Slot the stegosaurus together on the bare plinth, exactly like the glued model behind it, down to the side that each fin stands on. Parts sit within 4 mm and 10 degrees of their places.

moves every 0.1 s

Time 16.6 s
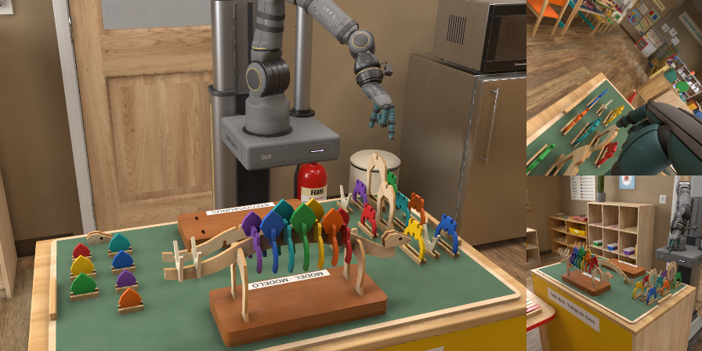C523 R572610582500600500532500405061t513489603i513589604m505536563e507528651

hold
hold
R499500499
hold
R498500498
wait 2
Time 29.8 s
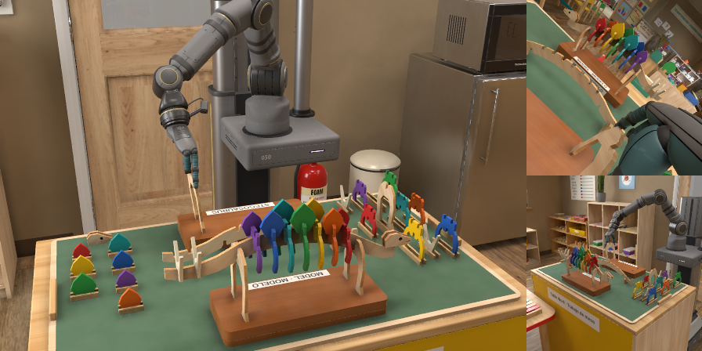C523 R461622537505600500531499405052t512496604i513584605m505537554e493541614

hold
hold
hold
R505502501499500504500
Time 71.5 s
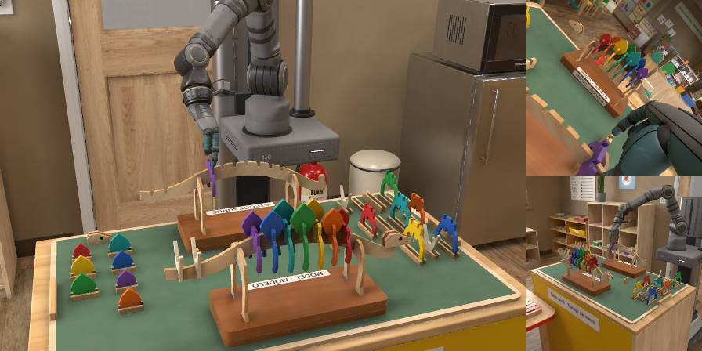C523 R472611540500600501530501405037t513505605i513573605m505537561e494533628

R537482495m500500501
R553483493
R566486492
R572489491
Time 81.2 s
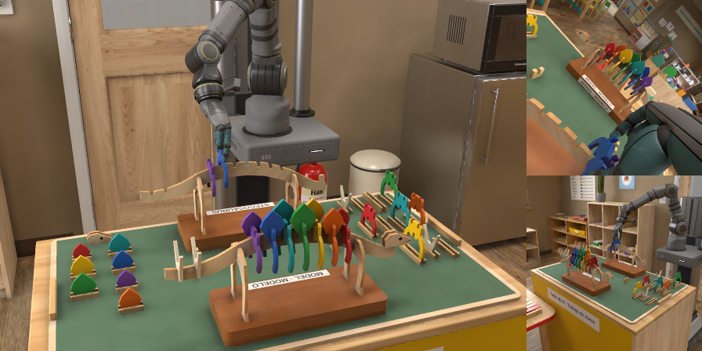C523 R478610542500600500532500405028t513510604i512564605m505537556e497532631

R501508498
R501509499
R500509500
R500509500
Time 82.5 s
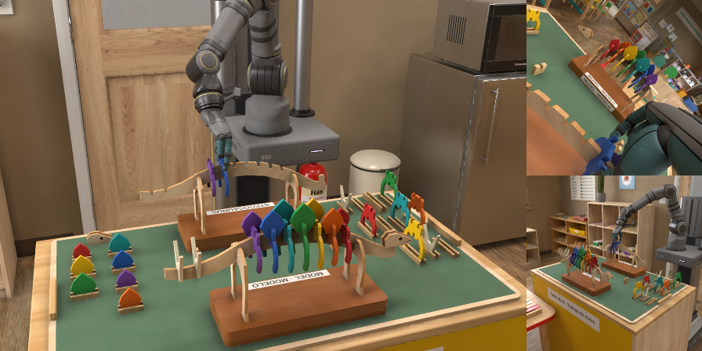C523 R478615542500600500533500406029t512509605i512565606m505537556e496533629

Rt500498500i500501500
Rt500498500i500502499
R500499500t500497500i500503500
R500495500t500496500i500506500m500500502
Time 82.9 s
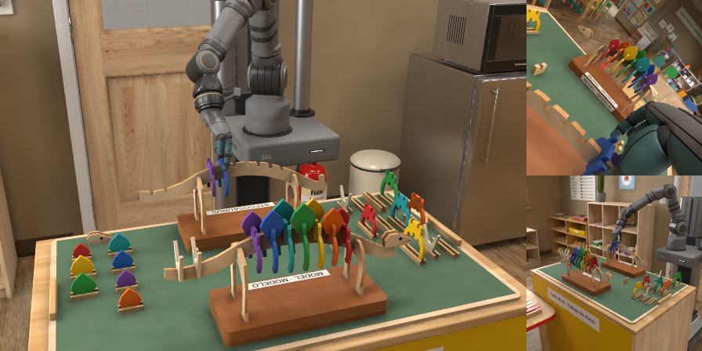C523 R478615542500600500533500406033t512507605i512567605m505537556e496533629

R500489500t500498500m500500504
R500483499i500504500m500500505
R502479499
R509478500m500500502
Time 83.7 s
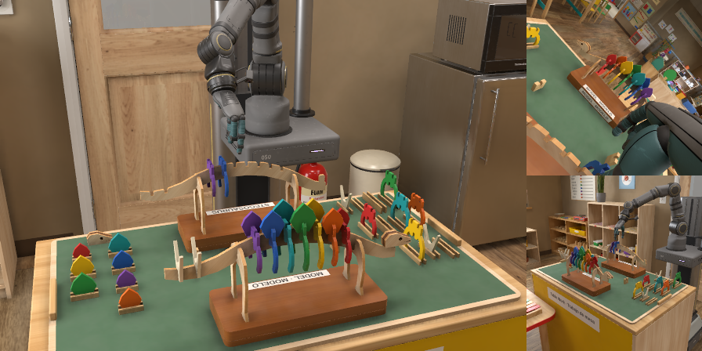C523 R485605542500600500533500406038t512505605i512573605m505537562e499530636

R572489506
R575494506
R576498506
R576502506
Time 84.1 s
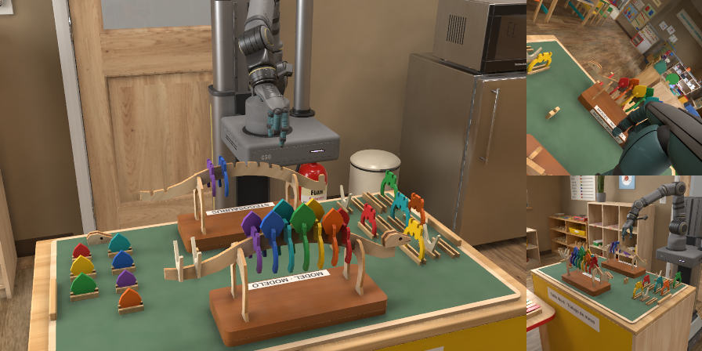C523 R510602545499600500533500406038t512505605i512573605m505537562e503529642

R575506506
R575510506500501499500
R574514506
R574517506
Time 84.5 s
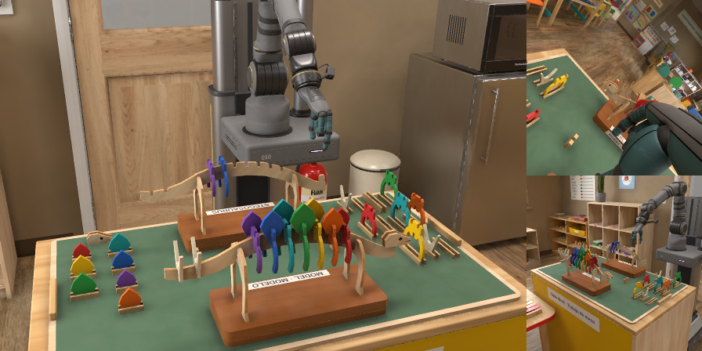C523 R534604547499600500532500405038t512505605i512573605m505537562e506529642

R573521506
R571526506
R569531506
R566536505
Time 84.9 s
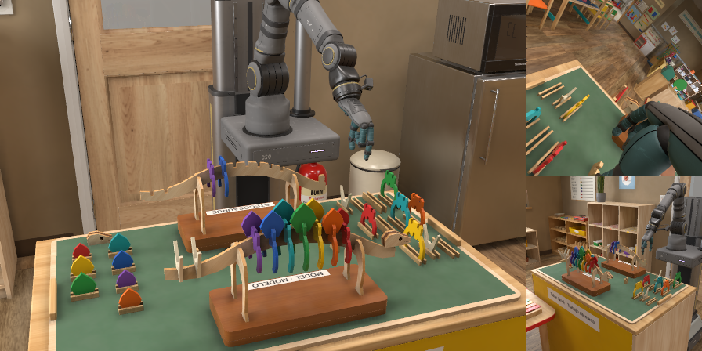C523 R554611549499600500532500405038t512505605i512573605m505537562e512531635

R563541505
R557546504
R550549504
R537545503
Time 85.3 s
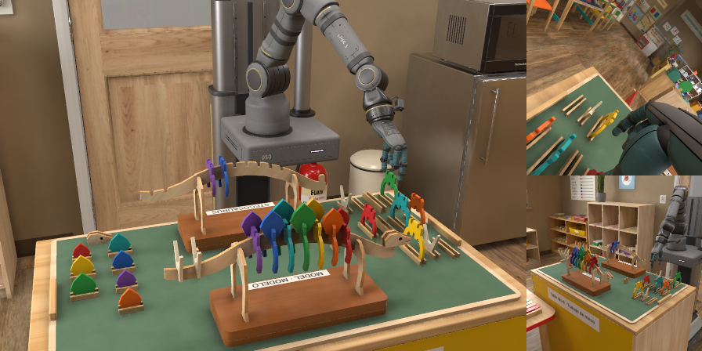C523 R576626551500600500532500405038t512505605i512573605m505537562e525537628

R524537502
R512523501
R504512500
hold
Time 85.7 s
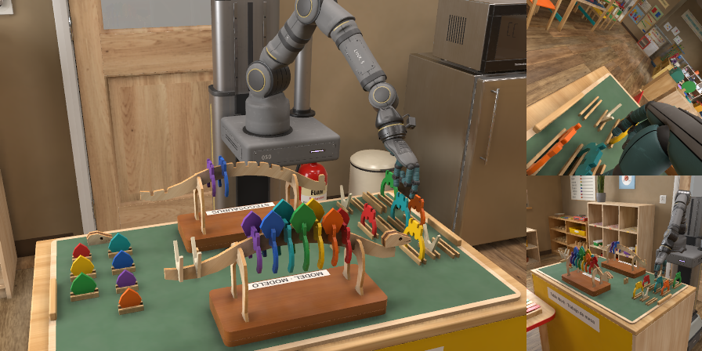C523 R583636552500600500532500405038t512505605i512573605m505537562e533542626

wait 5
R499499500
hold
hold
R499506500
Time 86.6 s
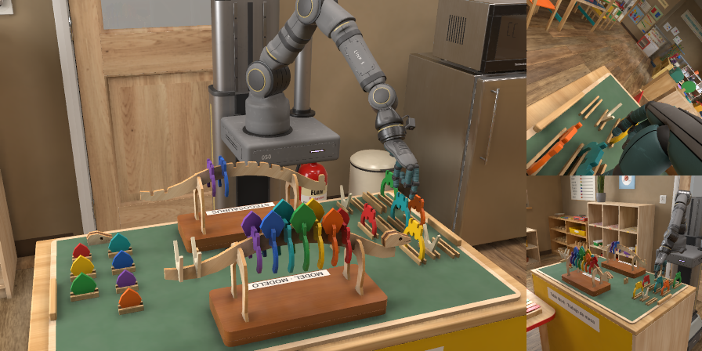C523 R582636552500600500532500405038t512505605i512573605m505537562e533542626

R498512500t500502500i500497500
R498516500t500504500i500495500
R498516500
Rt500503500i500495500
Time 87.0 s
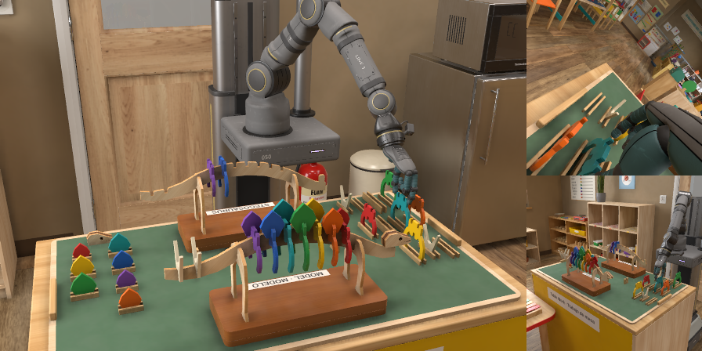C523 R582640552500600500532500405033t513508605i512569605m505537562e536544626

Rt500503500i500495500
Rt500503500i500495500
Rt500499500i500498500
Rt500503500i501496500
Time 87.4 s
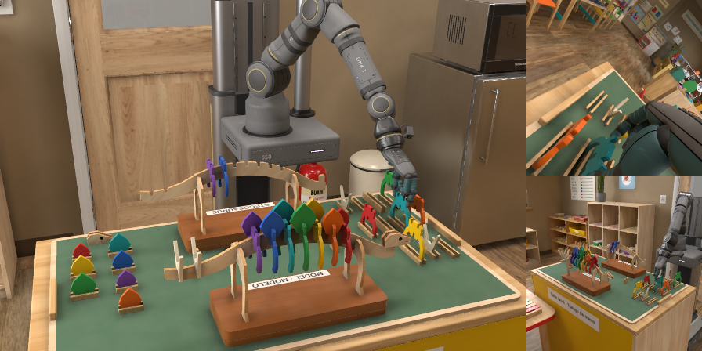C523 R582641552500600500532500405030t512509605i512565605m505537562e537544626

Rt500505499i501495499m500500497
R500497499t501507499i501494499
R500490499
R496481499m500500497
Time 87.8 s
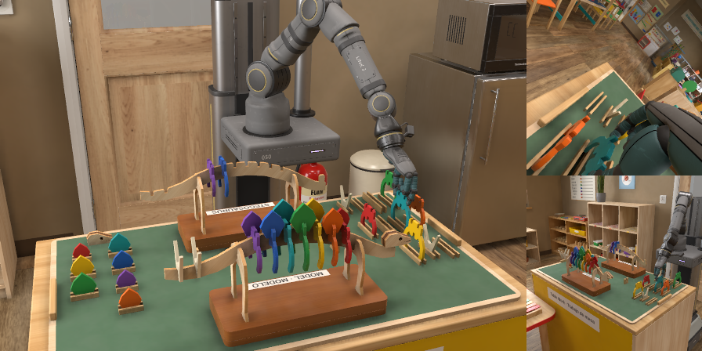C523 R582641552500600500532500405028t513510604i513565605m505537559e536544626

R490474499t500506500
R480467499m500500498
R469459498
R459454497
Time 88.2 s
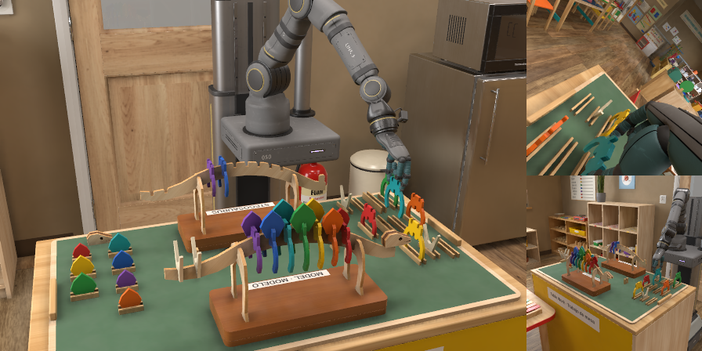C523 R576629552500600500532500405028t513510604i513565605m505537557e529539627

R453451497
R449452497
R446453497
R444456496
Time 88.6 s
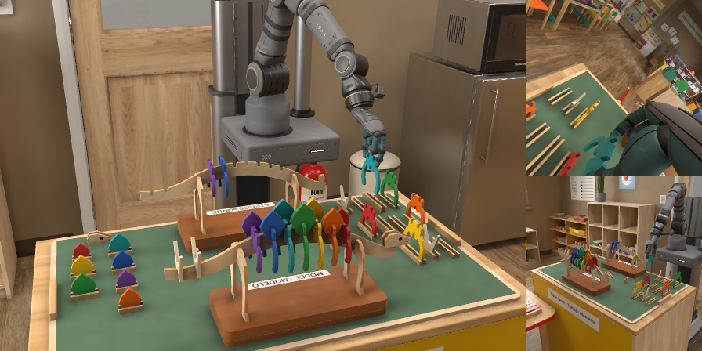C523 R560614550500600500532499405028t513510604i513565605m505537557e515532633

R443458496
R441460496
R440463496
R438466496
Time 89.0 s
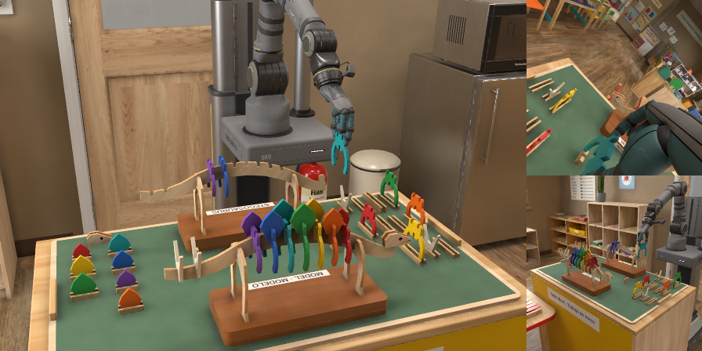C523 R544603549500600500532500405028t513510604i513565605m505537557e507529642

R436469495
R434474495
R432479495
R431486495
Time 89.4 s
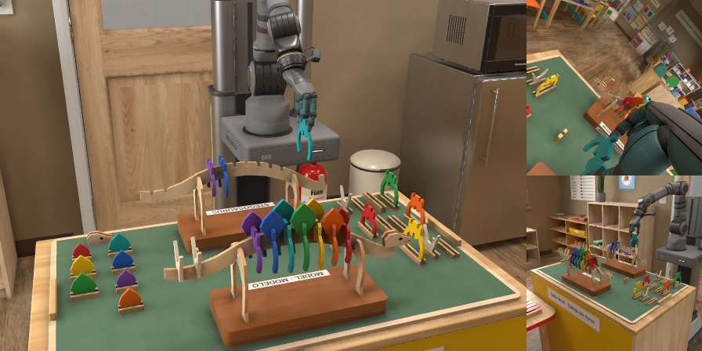C523 R520594547500600500532500405028t513510604i513565605m505537557e503528647

R430493495
R430503495
R432514495
R437525495
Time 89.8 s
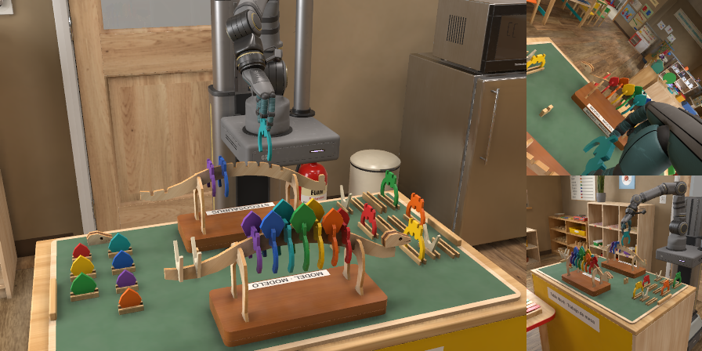C523 R498595546501600500532500405028t513510604i513565605m505537557e501528645

R445536496
R457540497
R471537498
R484528499
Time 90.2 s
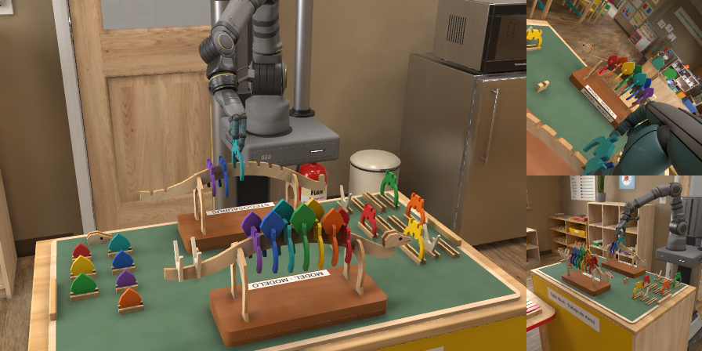C523 R486605545501600500532500405028t513510604i513565605m505537557e500530637

hold
R497507500
R499502500
hold
hold
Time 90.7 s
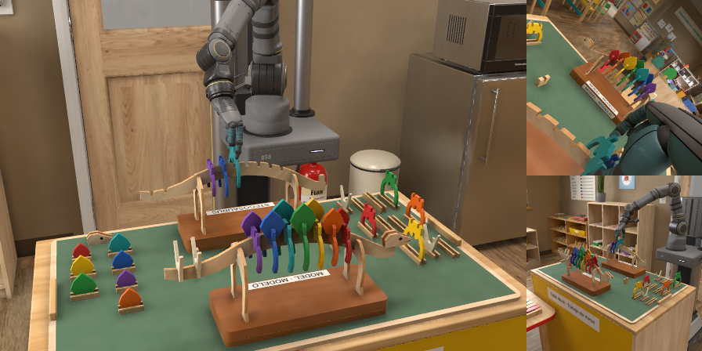C523 R484609545500600500532500405028t513510604i513565605m505537557e499530635

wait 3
R501500499
hold
hold
R501503499500501500500
R501505499
R501508499500501501500
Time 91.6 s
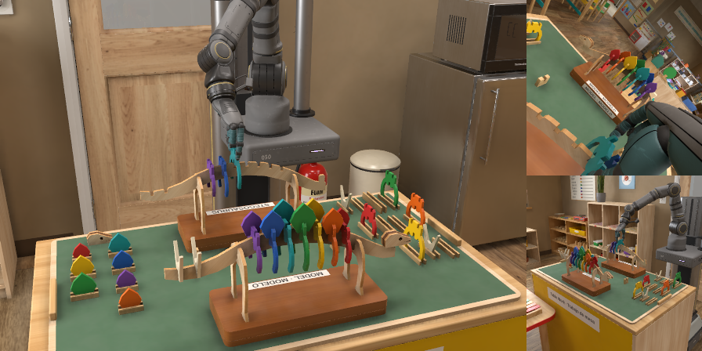C523 R484610544500600500531500405028t513510604i513565605m505537557e499530634

R500509499
R500509499t501506500m500500499
R500509499
R500508500
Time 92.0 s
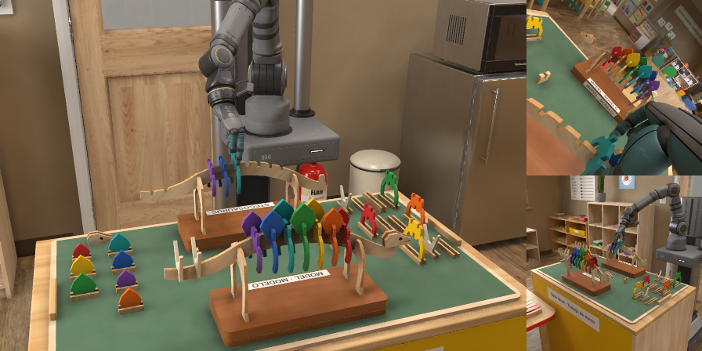C523 R484613544499600500531500405028t513510605i513565605m505537556e499531633

R500507500
R500505500
hold
hold
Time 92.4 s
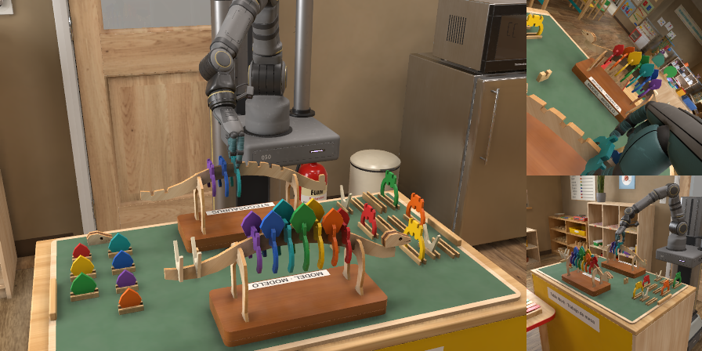C523 R484615544499600500531500405028t513510605i513565605m505537556e499531633

hold
hold
R500500500500500499500t500503500i500497500
Rt500499500i500499500
Ri500501500
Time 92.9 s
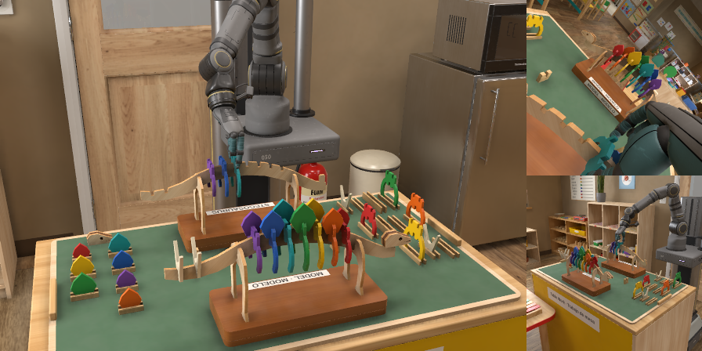C523 R484615544500600500531500405029t513510605i513565605m505537556e499531633

Rt500498500i500502500
Rt500498500i500502500
R500499499500500501500t500497500i500503500
R500494499t500497500i500506500m500500503
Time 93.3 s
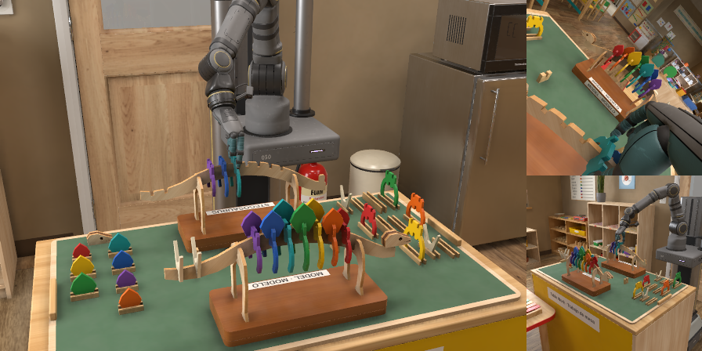C523 R484615544500600500531500405033t513507605i513568605m505537556e499531633

R500489499t500498500m500500504
R500483500m500500505
R501480500
R507481499m500500502
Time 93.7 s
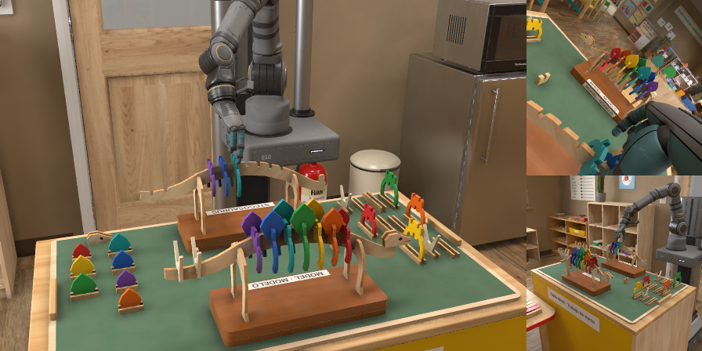C523 R485611544499600500531500405037t513505605i513572605m505536561e499530635

R517484499
R535491500m500500501
R551498502
R563504505
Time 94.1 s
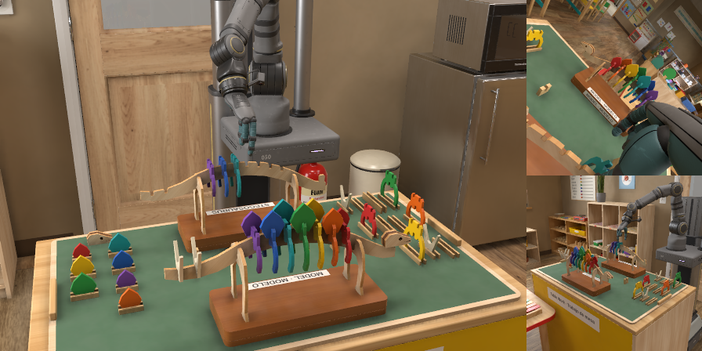C523 R493607544499600500531500405037t513505605i513573605m505536562e501529638

R569509508t500501500
R571512511
R571514514500500499500
R571515518
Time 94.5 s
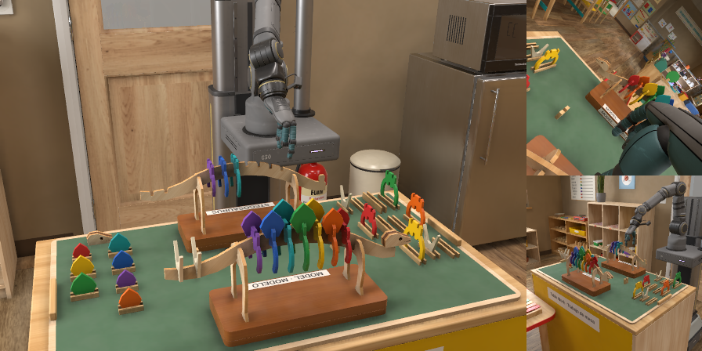C523 R512610547499600500531500405037t513505605i513573605m505536562e503529642

R570516520
R569516523
R568518525
R567519528
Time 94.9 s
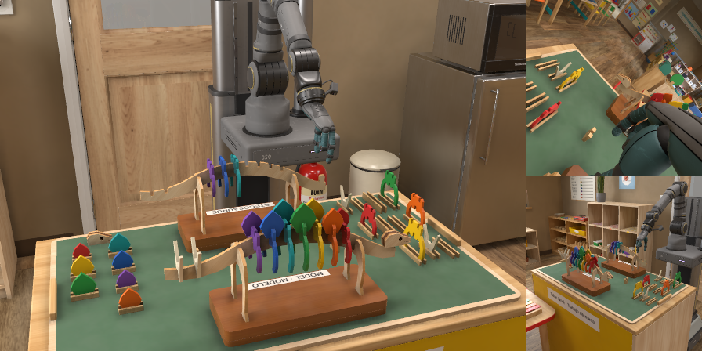C523 R537616555499600500531500405037t513506605i513573605m505536562e506529643

R566519530
R564520532500500499500
R562521534
R560522537
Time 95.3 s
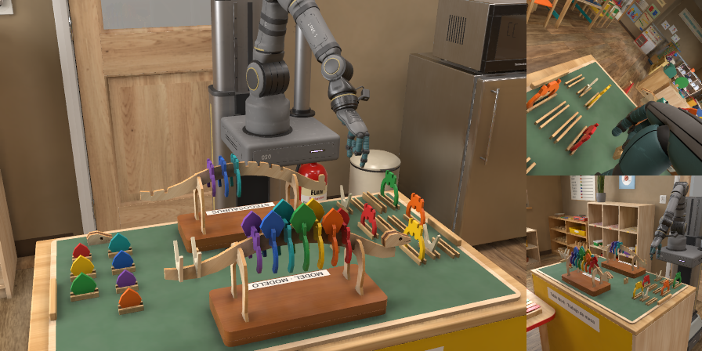C523 R558622565499600500531500405037t513506605i513573605m505536562e511529642

R558523539500500499500
R555524540
R550525539
R539524533
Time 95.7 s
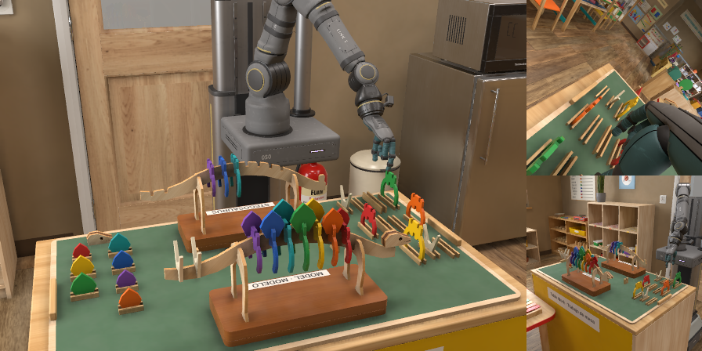C523 R575630578500600500531500405037t513506605i513573605m505536562e519531640

R527521525
R515514514
R506508506
hold
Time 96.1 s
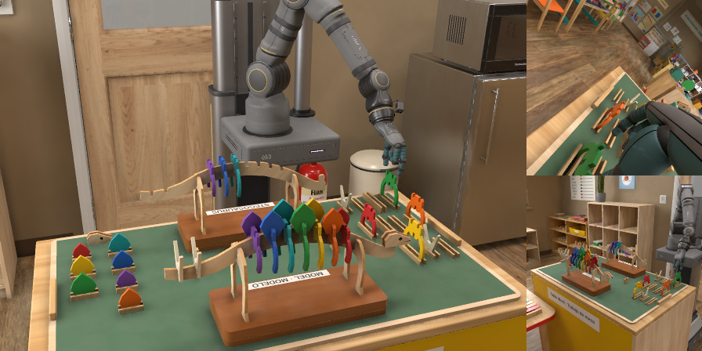C523 R582635585500600500531500405037t513506605i513573605m505536562e524533639

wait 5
R499499499
hold
hold
hold
R499506500
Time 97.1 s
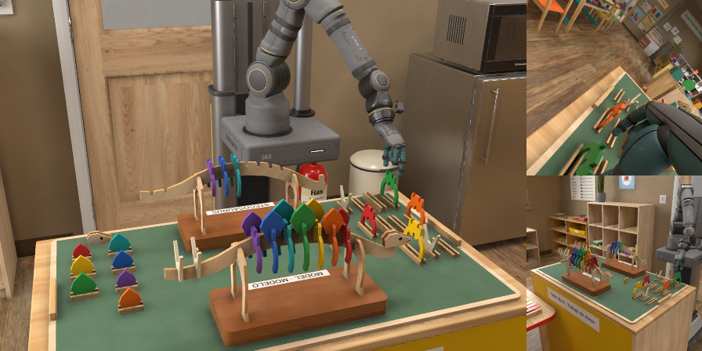C523 R582635585500600500531500405037t513506605i513573605m505536562e524533639

R498513500t500502500i500497500
R498517501t500504500i500495500
R499516500i500495500
R499511500t499504500i500495500
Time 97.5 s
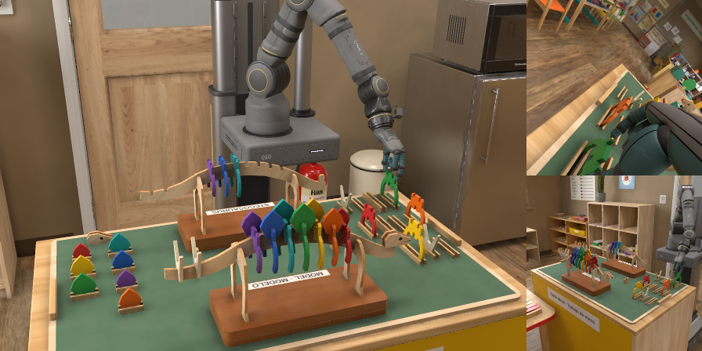C523 R582640585500600500531500405032t513508605i513568605m505536562e527534637

Rt499504500i500495500
Rt500504500i500495500
Rt500502500i500497500
Rt501504500i501495500m500500498
Rm500500497
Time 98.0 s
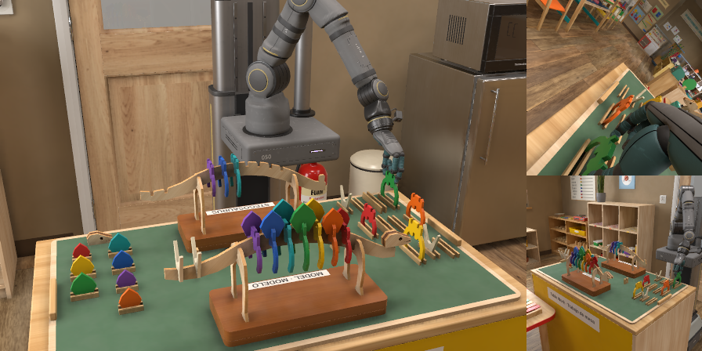C523 R582641585500600500531500405028t513510605i512566605m505537562e528535637

R499497499t501506499i501493499
R499490499m500500497
R498482495
R496475487t500506500m500500497
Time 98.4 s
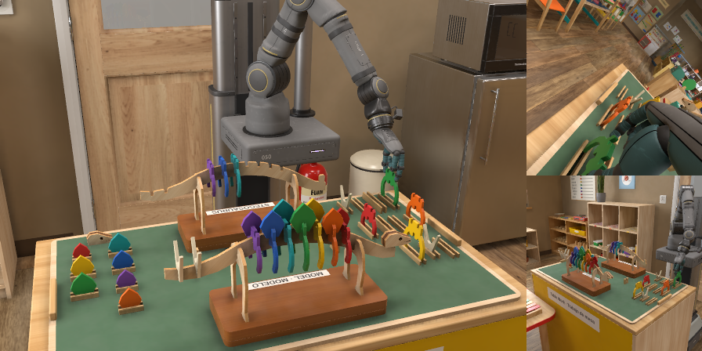C523 R582639585500600500531500405028t513510604i513565605m505537558e527534638

R491469475i500495500
R483464462
R475460453
R466458450
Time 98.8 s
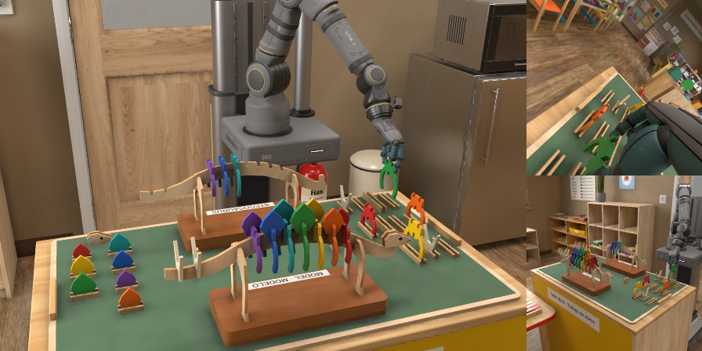C523 R578628575500600500531500405028t513511605i513565606m505537556e520532638

R459458451
R453458455
R448459460
R444460464
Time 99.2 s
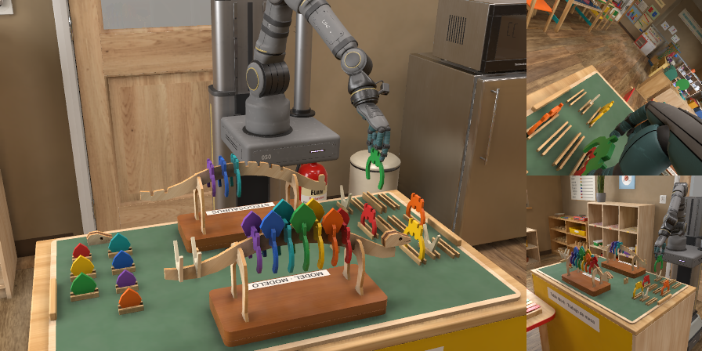C523 R565615560500600500531500405028t513511605i513565606m505537556e512530639

R441462469
R439463473
R436465477
R433467480
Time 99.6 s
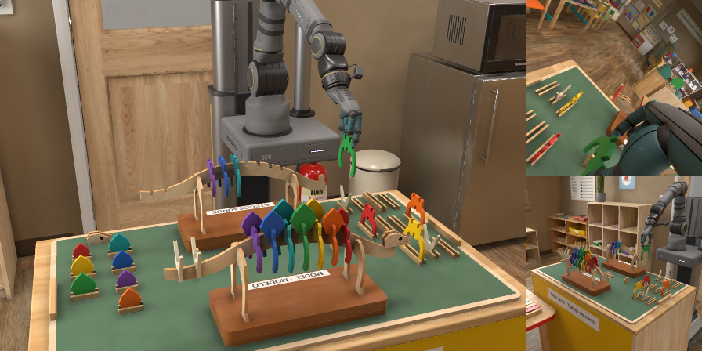C523 R546603551500600500531500405028t513511605i513565606m505537556e507529642

R431470484
R429473487
R427479491
R425484494
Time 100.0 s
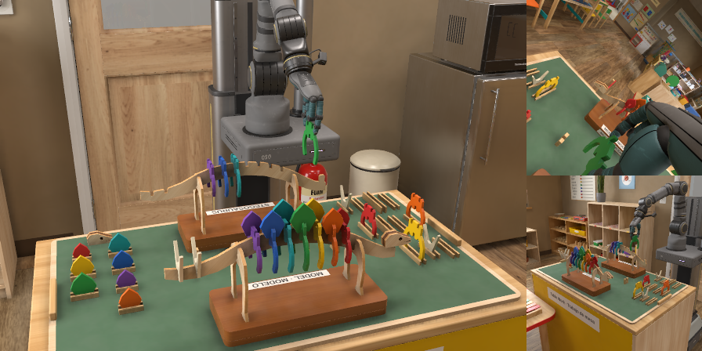C523 R523595546500600500531500405028t513511605i513565606m505537556e504528645

R426494498
R428505501
R436520503
R448535503
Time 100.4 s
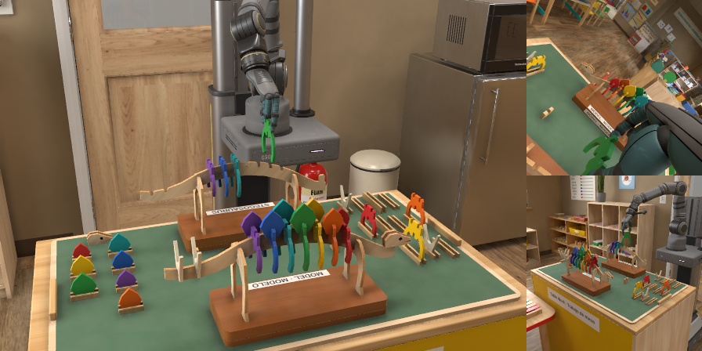C523 R501595546501600500531500405028t513511605i513565606m505537556e501528644

R464542503
R479541502
R489532501
R495519501
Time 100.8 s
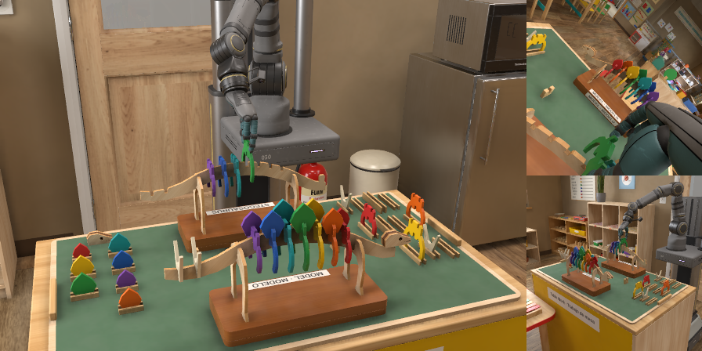C523 R491607546501600500531500405028t513511605i513565606m505537556e500529639

R498509500
hold
hold
hold
hold
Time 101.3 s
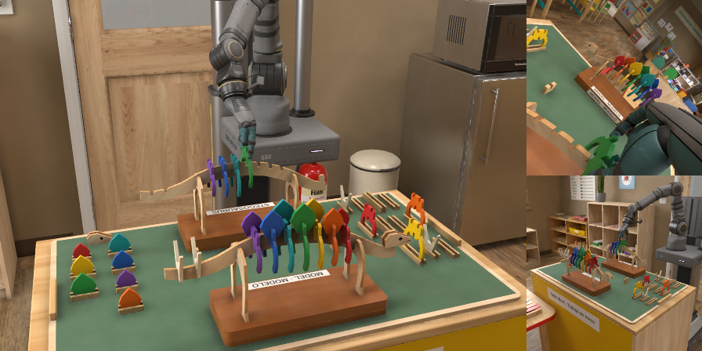C523 R491610546500600500531500405028t513511605i513565606m505537556e500529638

hold
R501500499
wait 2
R501503500
R500505500
R500508500499499500500
R500509500
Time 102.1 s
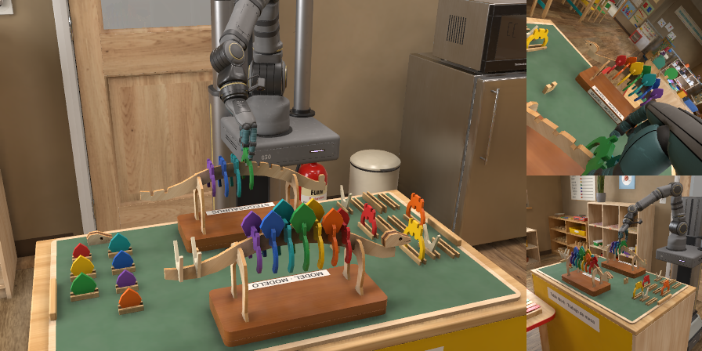C523 R491611546500600500531500405028t513511605i513565606m505537556e500530638

R500509500
R500509500
R500508499
R500506499
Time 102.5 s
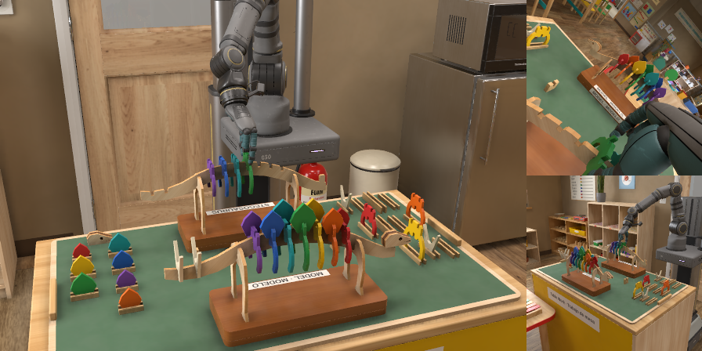C523 R491614547500600499532499405028t513511605i513565606m505537556e500530637

R500504499
hold
hold
hold
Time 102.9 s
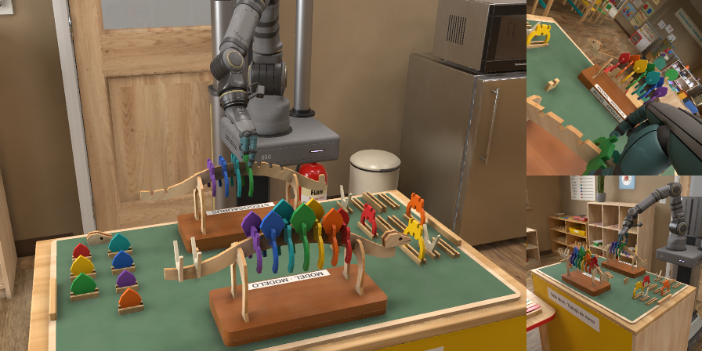C523 R491615546500600499532499405028t513511605i513565606m505537556e500530636

R500500500501500499500t499504499i500495499
Rt500501500i500498500
Rt500499500i500501500
R500499499500500500500i500502500
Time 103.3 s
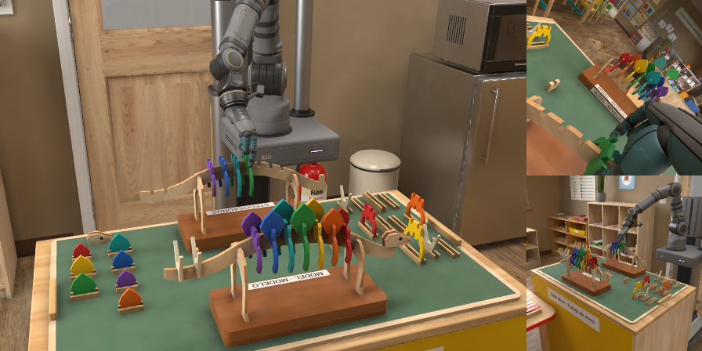C523 R491615547501600500532500405030t513509605i512566606m505537556e500530636

Rt500499500i500502500
R500499499t500498500i500503500
R500495500t500494500i500507500m500500501
R499490500t500496500i500506500m500500504
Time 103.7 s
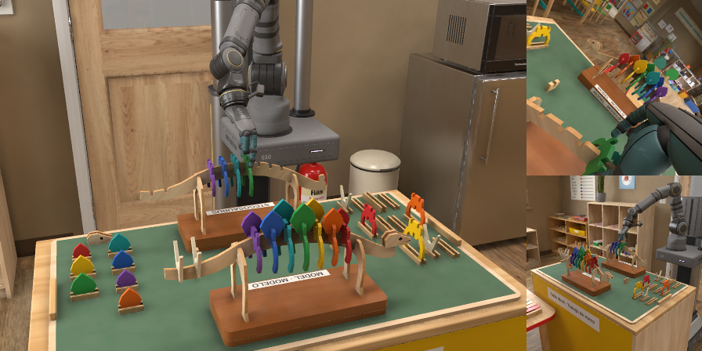C523 R491614546501600500532499405036t513506605i512572606m505536556e500530636

R499483500t500498500m500500505
R501480499i500501500m500500504
R508479497t500501500m500500503
R518482494
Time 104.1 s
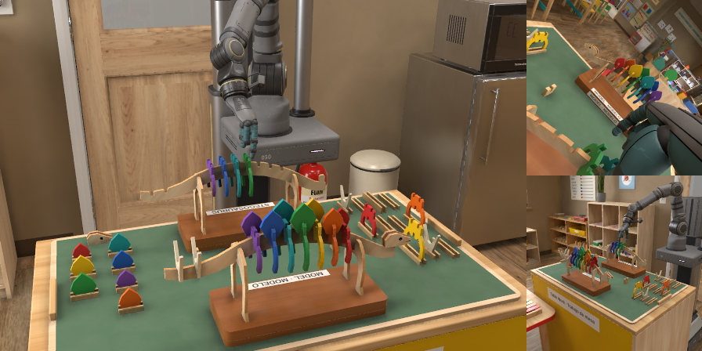C523 R492608546501600500532499405037t513505605i512574606m505536562e500529638

R536486488
R551490483
R564496479
R569500478
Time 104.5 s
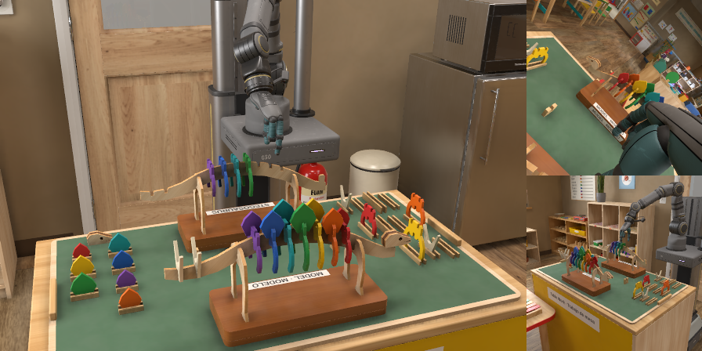C523 R508605541500600500532500405037t513506605i512574606m505536562e502529638

R572504478
R572508478
R572511477
R572514477
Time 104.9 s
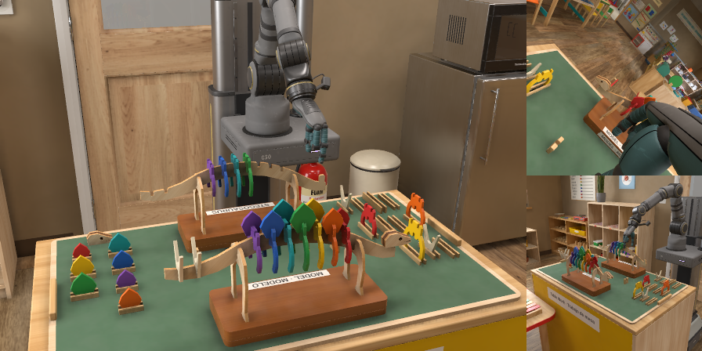C523 R531608534500600500532500405037t513506605i512574606m505536562e507532631

R571517478
R570520478
R569524479
R568527479
